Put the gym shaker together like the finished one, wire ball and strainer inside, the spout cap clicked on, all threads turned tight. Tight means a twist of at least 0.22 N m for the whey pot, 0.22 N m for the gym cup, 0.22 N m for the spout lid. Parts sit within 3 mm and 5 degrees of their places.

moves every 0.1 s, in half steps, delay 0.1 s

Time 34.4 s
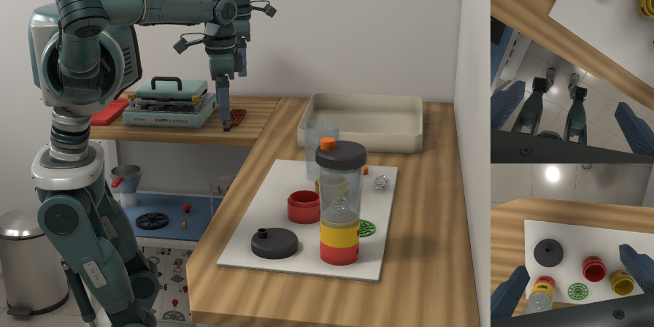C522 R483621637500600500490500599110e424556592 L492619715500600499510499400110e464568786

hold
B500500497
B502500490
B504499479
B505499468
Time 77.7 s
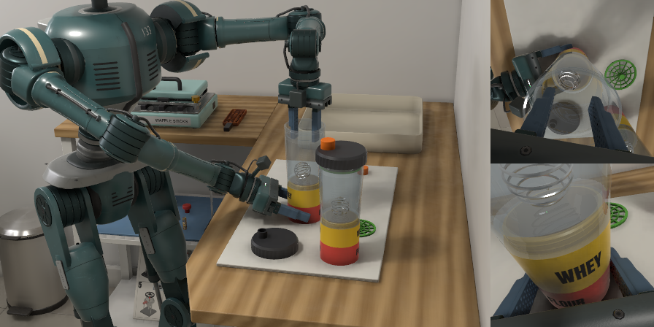C522 R531687651593538496496500400077e434625610 L528641649500600500586500449042e534595724

L518434462497498501500
L536450429494496503488
L558468415493496505500
L575484425491496504500
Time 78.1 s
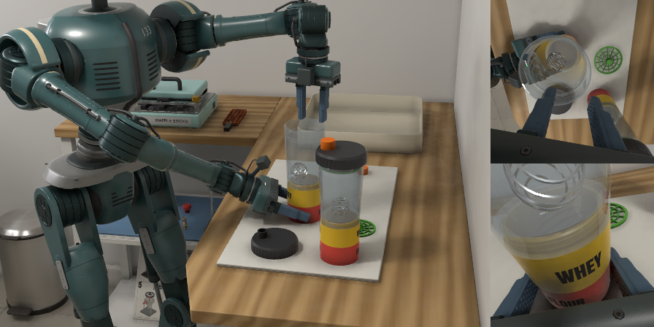C522 R531687651593538496496500400077e434625610 L533628639498600497587500451035e532589717

L589506457491496504500
L593528489489496503500
L575564504489496503500
L549596506491496504500
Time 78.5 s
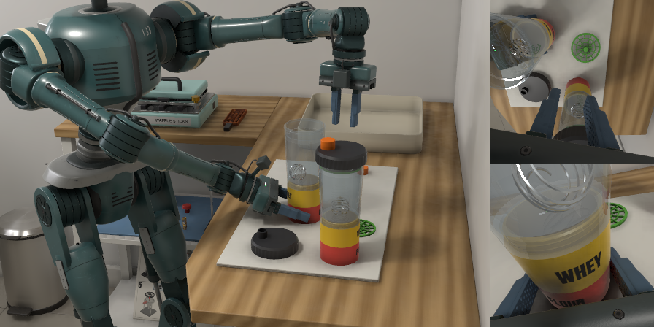C522 R531687651593538496496500400077e434625610 L551631632495599491588500453030e530590707

L526614503491496504500
L516616500489496503500
L509616500489496503500
L506614501491496504500
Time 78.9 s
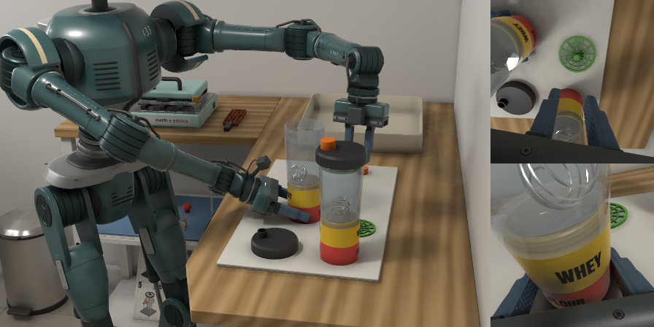C522 R531687651593538496496501400077e434625610 L556654632492598484590500456030e532600710

L504610500491496504500
L504600497492496502500
L501576498495496502500
L498550499496498503500
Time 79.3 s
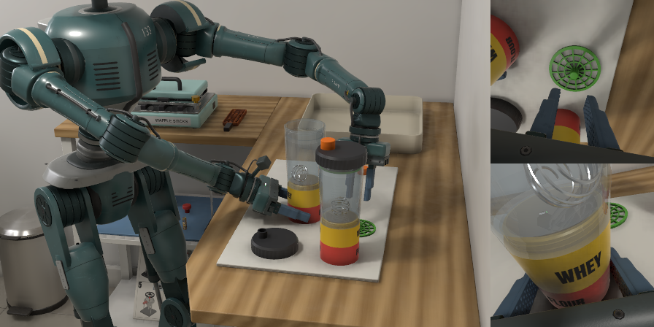C522 R531687651593538496496500400077e434625610 L557676632490597478591500458030e531612712

L500524500497500501500
hold
hold
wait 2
L498510499
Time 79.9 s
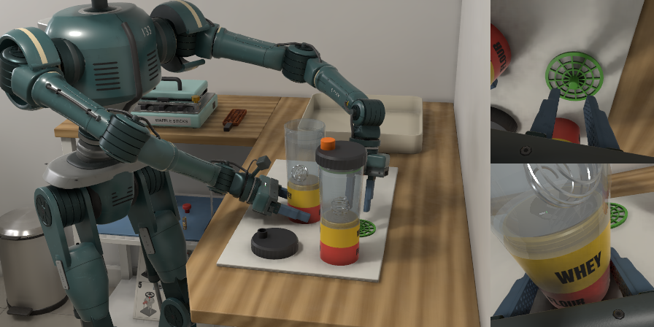C522 R531687651593538496496501400077e434625610 L557680632489597477591500459030e530615712

L498522499
L499534497
L500538496
L499532497
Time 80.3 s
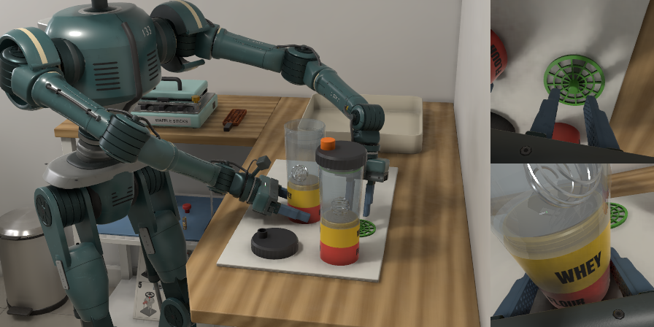C522 R531687651593538496496500400077e434625610 L557684632489597477591500459030e530617711

L498520499
L498510499
hold
hold
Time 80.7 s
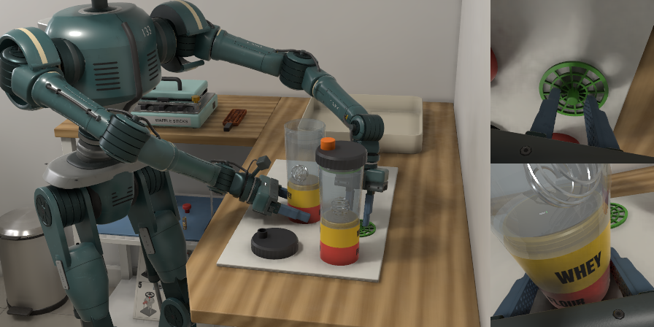C522 R531687651593538496496500400077e434625610 L556689631489597477591500459030e529619710

hold
L500498500500500500470
hold
hold
hold
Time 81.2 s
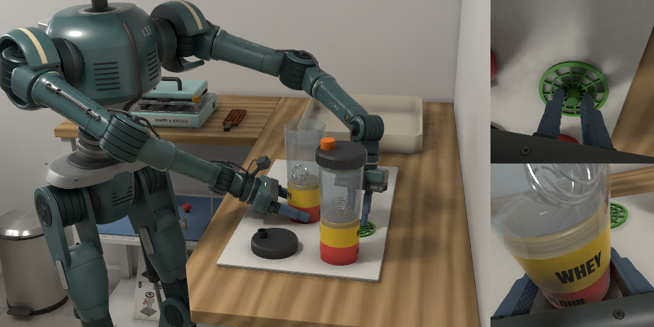C522 R531687651593538496496501400077e434625610 L556689631489597477591500459017e529619710

hold
hold
L500482500
L500450500
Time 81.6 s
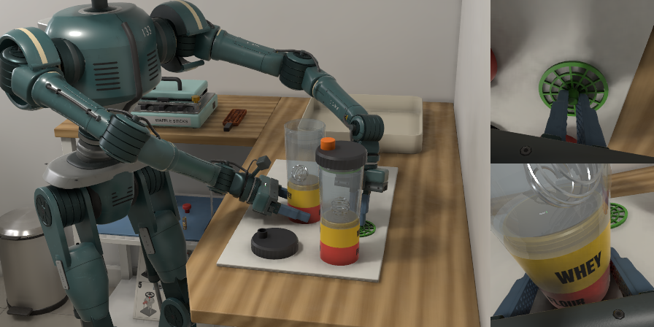C522 R531687651593538496496501400077e434625610 L557689631489597477591500459012e529619710

L500412500
L499384502e516442518
L500370504500498500500
L499366506
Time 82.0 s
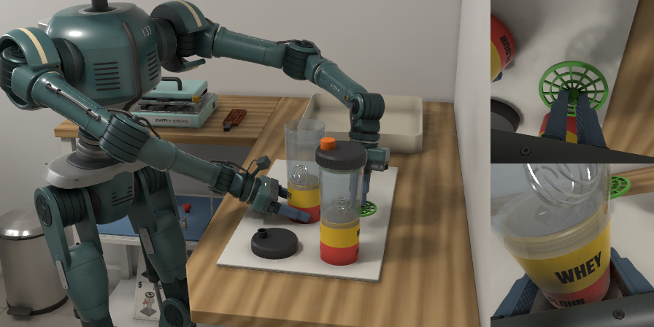C522 R531687651593538496496501400077e434625610 L557673631490597476591500459012e531611713

L497366505499494502500
L498366508500486500500
L496368511502480501500
L494368515502478501500
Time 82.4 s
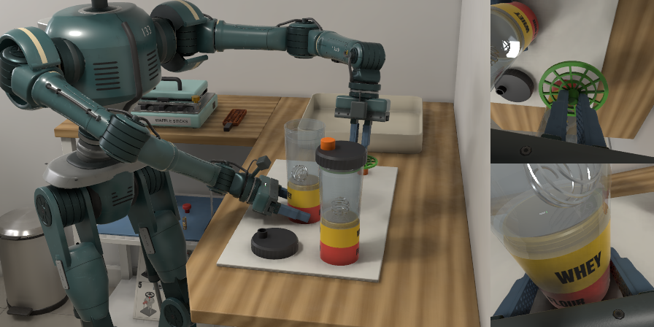C522 R531687651593538496496501400077e434625610 L556649632490596475592500462012e533599716

L491378529500478500500
L483398552500478500500
L464440571500478500500
L440500581500478500500
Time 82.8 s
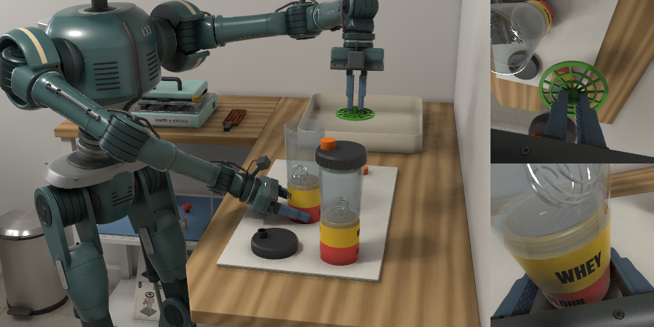C522 R531687651593538496496501400077e434625610 L554620639495597475598500479012e533589721

L416540566500480500500e499518595
L400550537501480503500e496514566
L405540512501484503500
L427528501501488503500
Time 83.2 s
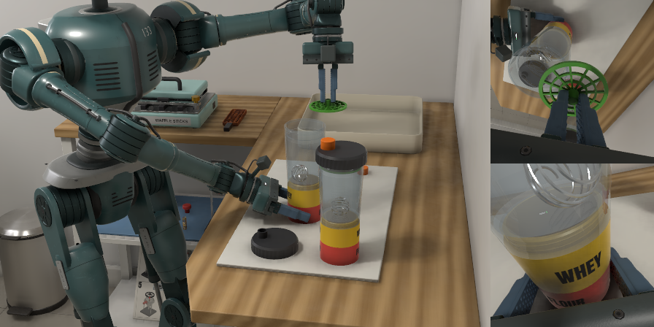C522 R531687651593538496496500400077e434625610 L542622652499596474600499492012e533591739

L457518499
hold
L496502500500500500500
L500500500
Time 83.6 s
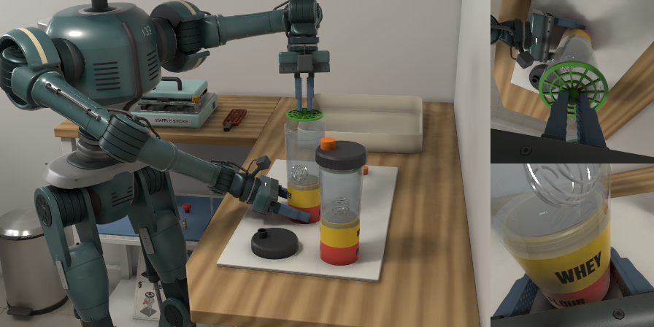C522 R531687651593538496496500400077e434625610 L529627652500597474600500499012e533592740

hold
L501502498
L501504494
L499506490
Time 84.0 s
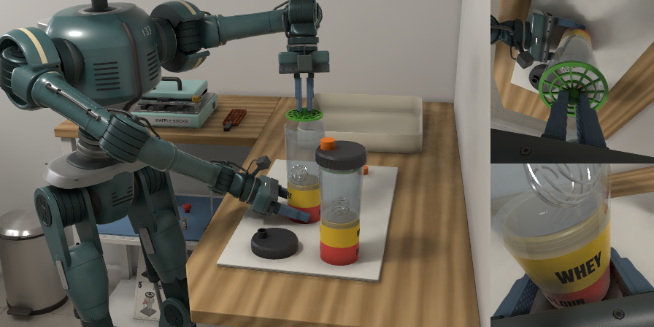C522 R531687651593538496496500400077e434625610 L529627652500597474600500500012e533592740

L500506488
L500506488
L500506491
L499506490
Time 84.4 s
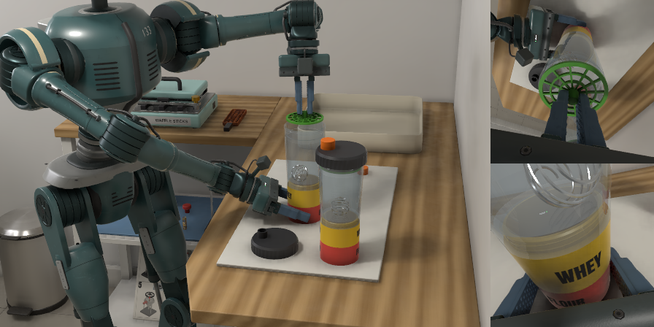C522 R531687651593538496496500400077e434625610 L528628650500597474600500500012e533592738

L499506490
L499508493
L501510498
L500512500
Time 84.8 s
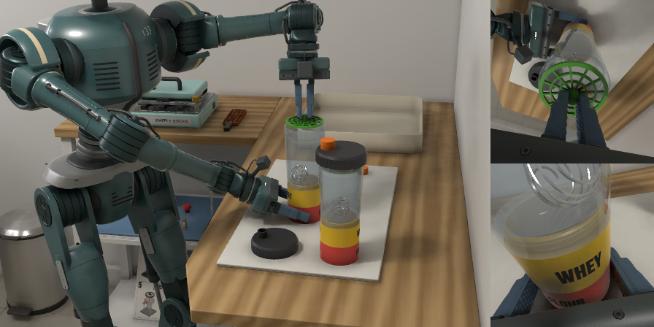C522 R531687651593538496496501400077e434625610 L528630648500597474600500500012e533593736

L499512502
L500512500
L500512500
L500512500
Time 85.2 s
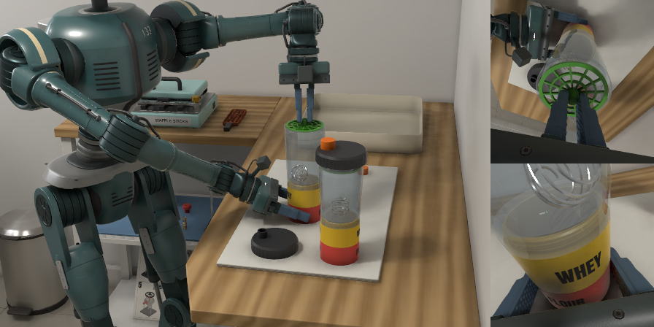C522 R531687651593538496496501400077e434625610 L528632648500597474600500500012e533594737

L500512500
L500512500
L500512500
L499512502
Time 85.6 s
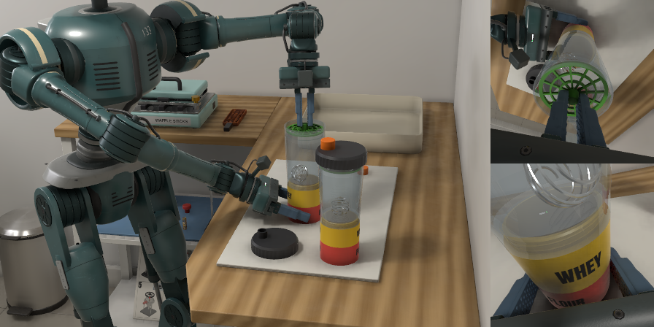C522 R531687651593538496496500400077e434625610 L528635648500596474600500500012e534595737

L499512502
L500510500
hold
R500500500 L500500500
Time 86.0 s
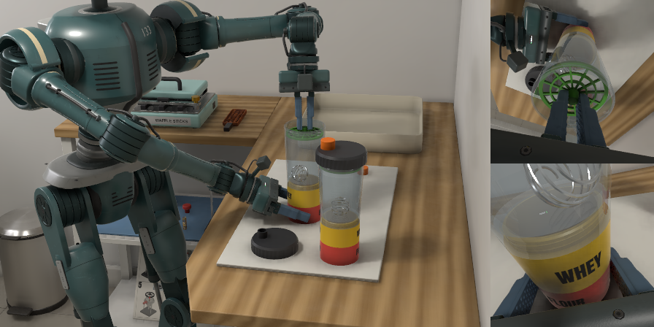C522 R531687651593538496496500400077e434625610 L528637648500596474600500500012e534596737

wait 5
L501500498500500500510
hold
L500500500
hold
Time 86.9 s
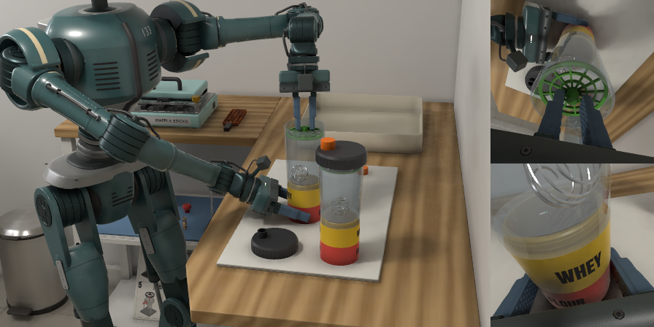C522 R531687651593538496496500400077e434625610 L528637648500596474600500500022e534596737

L500488500
L501466498
L501454478500482500500
L504458443500452500500
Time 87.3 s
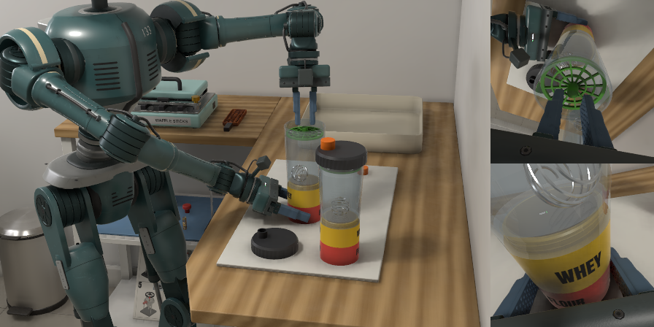C522 R531687651593538496496500400077e434625610 L529633648500596474600500501022e534595737

L504474413501428498540
L500490400501420498540
L488500400501420498540
L474506406499420497540
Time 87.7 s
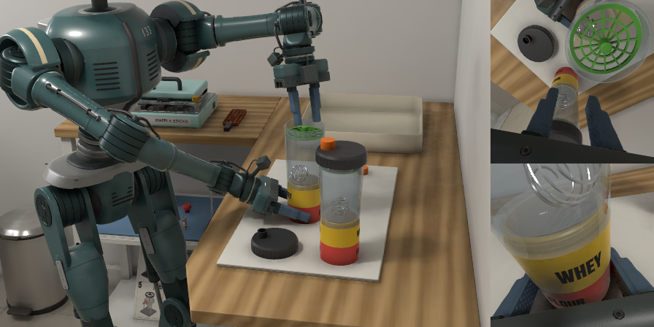C522 R531687651593538496496500400077e434625610 L528628630512597478588500548039e533590719

L455508416499418497540
L436512429498418499540
L434530446498420499540e456496410
L443560462499420497539e459514425
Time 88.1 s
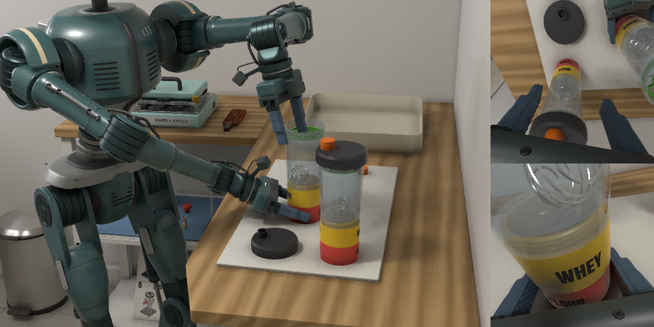C522 R531687651593538496496500400077e434625610 L518630614523597488547500588075e525587696

L461586476499420497500e464530437
L474598486498420499500e470548450
L483602493498418499500e474554461
L488604498498418499500
